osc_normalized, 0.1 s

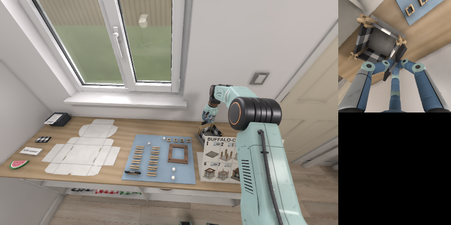R 632 -31 177, -1 0 -100, 91 41 -1, 0, tips 0 -11 145, 6 5 143, -3 4 145. Base. Camera 55 215 790, 73 5 -69, 6 -100 0

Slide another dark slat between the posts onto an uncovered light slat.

[0.004, -0.006, -0.006, 0.000, 0.000, 0.000, 0.33, 0.000, 0.000, 0.000, 0.000, 0.000, 0.000, 0.000, 0.000, 0.000, 0.000, 0.000, 0.000]
